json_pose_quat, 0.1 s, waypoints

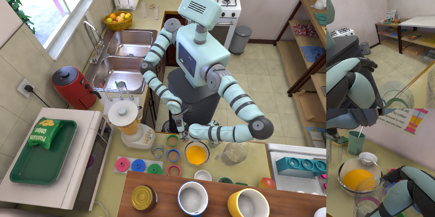R 233 304 1043, -34 23 -91, 58 81 -2, 81, tips 13 -11 103, 18 86 105, 3 79 105. L 95 401 1074, -36 39 -85, 75 67 -1, 81, tips 13 21 97, 18 -100 98, 4 -101 99. Base. Camera 507 640 2026, -20 -48 -85, -89 45 -5
{"right": {"position": [0.233, 0.304, 1.043], "rotation": [0.203, -0.299, -0.931, -0.056], "gripper": 0.081, "thumb": [0.013, -0.011, 0.103], "index": [0.018, 0.086, 0.105], "middle": [0.003, 0.079, 0.105]}, "left": {"position": [0.095, 0.401, 1.074], "rotation": [0.255, -0.394, -0.876, -0.110], "gripper": 0.081, "thumb": [0.013, 0.021, 0.097], "index": [0.018, -0.100, 0.098], "middle": [0.004, -0.101, 0.099]}, "base": [0.000, 0.000, 0.000]}

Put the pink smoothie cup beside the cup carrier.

{"right": {"position": [0.233, 0.304, 1.023], "rotation": [0.203, -0.300, -0.931, -0.055], "gripper": 0.066, "thumb": [0.012, 0.005, 0.107], "index": [0.017, 0.081, 0.106], "middle": [0.003, 0.072, 0.105]}, "left": {"position": [0.095, 0.402, 1.074], "rotation": [0.255, -0.390, -0.878, -0.109], "index": [0.018, -0.100, 0.097], "middle": [0.004, -0.100, 0.099]}}
